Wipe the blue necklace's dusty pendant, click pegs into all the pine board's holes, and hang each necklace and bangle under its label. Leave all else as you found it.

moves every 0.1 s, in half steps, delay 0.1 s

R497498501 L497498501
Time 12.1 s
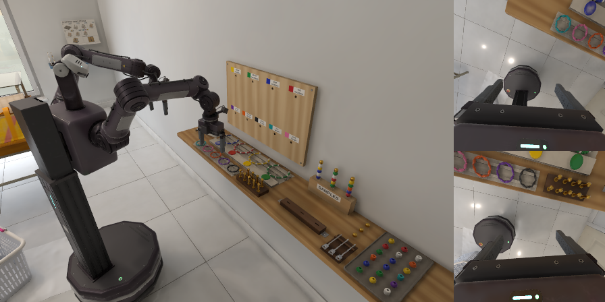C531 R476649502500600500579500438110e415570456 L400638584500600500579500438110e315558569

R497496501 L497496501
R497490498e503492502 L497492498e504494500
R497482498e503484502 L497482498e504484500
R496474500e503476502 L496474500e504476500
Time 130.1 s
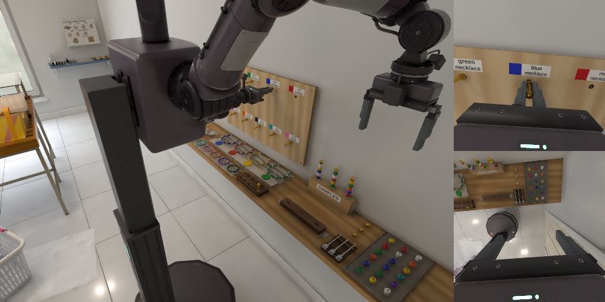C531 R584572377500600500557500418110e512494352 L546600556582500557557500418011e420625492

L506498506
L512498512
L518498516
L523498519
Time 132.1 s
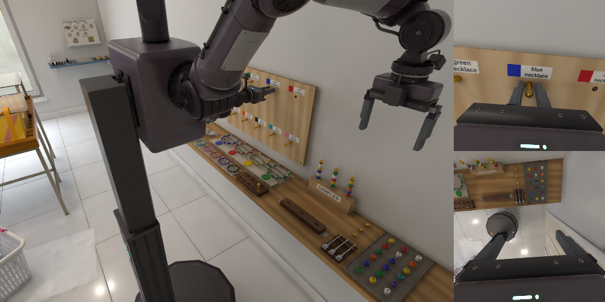C531 R584572377500600500557500418110e512494352 L548600557582500557557500418024e422624493

L492498497
L473500483
L450506462497502501497
L441526435484510507500
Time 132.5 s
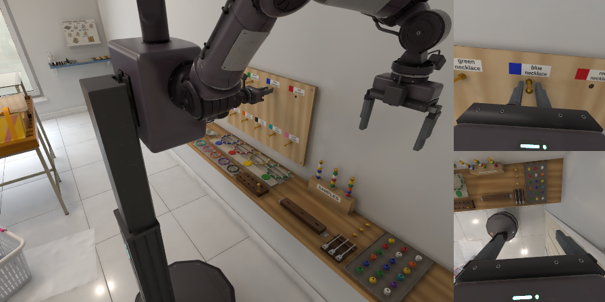C531 R585572377500600500557500418110e512494352 L544600555582501557557500418024e419625492

L444552416472520515500
L464578410464524527500
L486596412460524539500
L497602414461522544500
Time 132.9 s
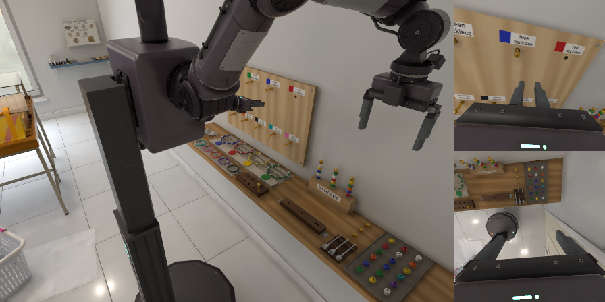C531 R584571377500600500557500418110e512494352 L534614536587525542545489411021e404623485

L497602414464518546500e523504479
L493600413467516550500e536504473
L488596413468514551500e544504478
L487596414473508551500e547504492
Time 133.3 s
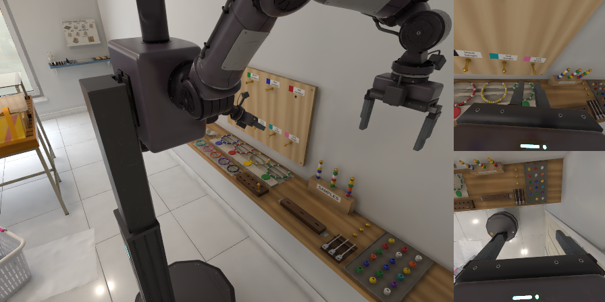C531 R585572377500600500557500418110e513494352 L534636517575564519539480410021e408624481

L486596416476506554500e550506503
L484590420479502553500
L485586422484498553500
L485580429489496552500
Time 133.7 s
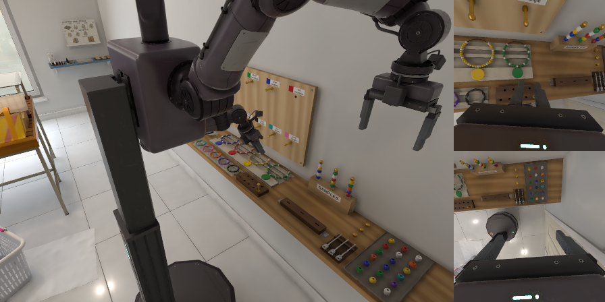C531 R584572377500600500557500418110e512494352 L531657498544590503545482412021e417625482

L485570437495492546500
L486562447498488541500
L489556458501488536500
L491548469499494525500
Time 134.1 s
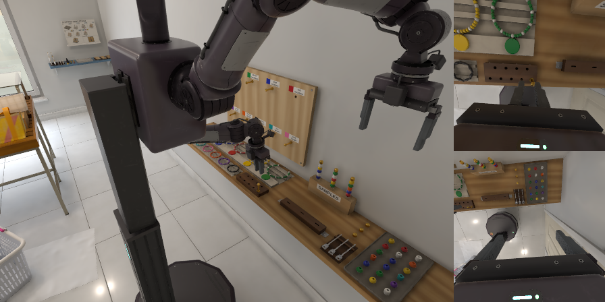C531 R585572377500600500557500418110e512494352 L529673485510599502555496417021e431624487

L492540479494498513500
L494530487
L496522495497500501500
hold
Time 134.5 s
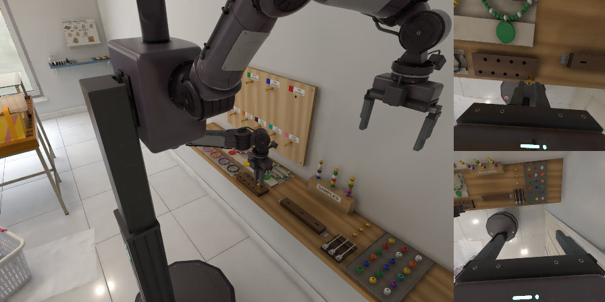C531 R584572377500600500557500418110e512494352 L528682481500600500557500418021e437623484

hold
hold
hold
L497524501
L497546501
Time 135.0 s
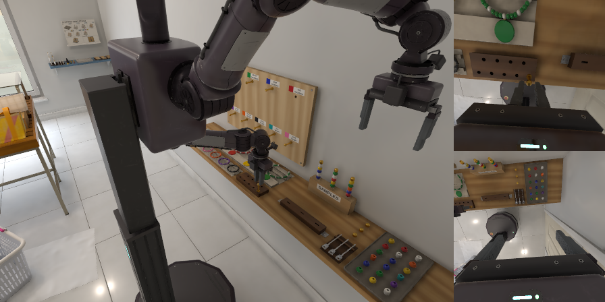C531 R585572377500600500557500418110e512494352 L528683481500600500557500418021e437623484

L497550501
L499544502
L499526502
hold
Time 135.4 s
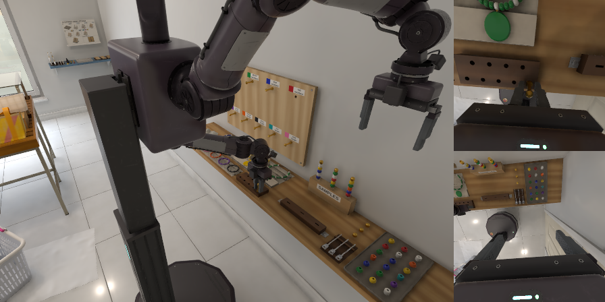C531 R584572377500600500557500418110e512494352 L528694481500600500557500418021e438622483

hold
L496500500500500500479
hold
hold
hold
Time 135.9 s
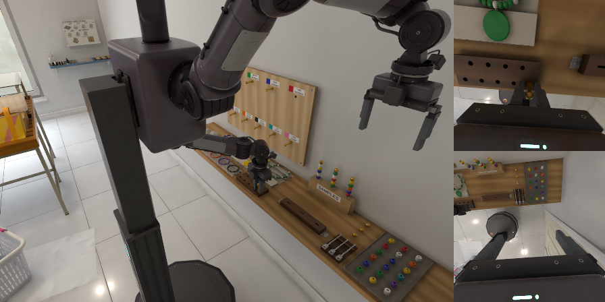C531 R584572377500600500557500418110e512494352 L528694481500600500557500418021e438622483

hold
hold
hold
hold
L499472502501500498500
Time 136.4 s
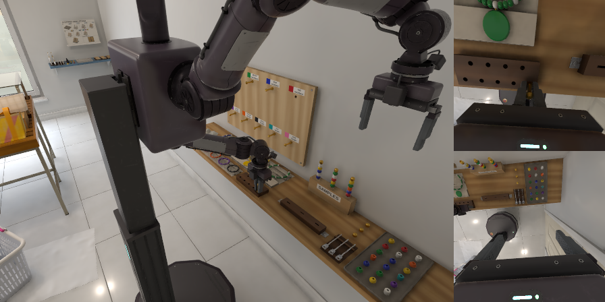C531 R584572377500600500557500418110e512494352 L528694481500600500557500418012e438622483

L501442503501502494500
L509416505500510474500
L519402512501516453500
L529394525502516440500
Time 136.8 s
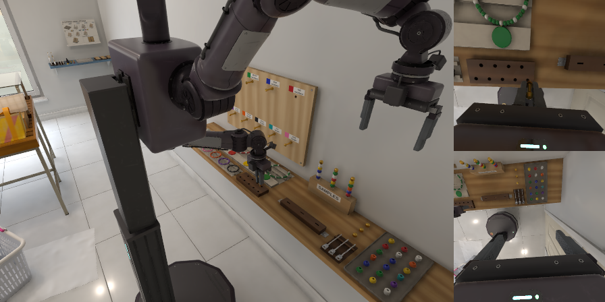C531 R585572377500600500557500418110e512494352 L530680482514599500552492415011e433624484

L537392535505514435500
L542394542509508433500
L543396548510504434500
L541396549514498436500
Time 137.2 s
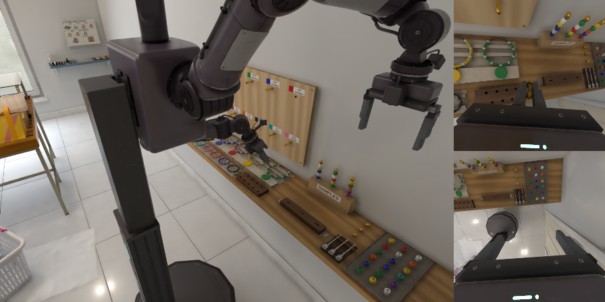C531 R584572377500600500557500418110e512494352 L538657489559581501536475410011e418625483

L538394549515494438500
L535394550519488443500
L531394549523482448500
L528396550528478454500
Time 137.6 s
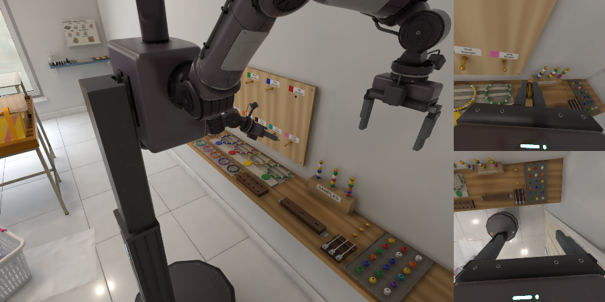C531 R584572377500600500557500418110e512494352 L547634500587547514530472409011e410624487

L523398550531474461500
L520408548533472469500
L516416543534470479500
L515428540534468491500
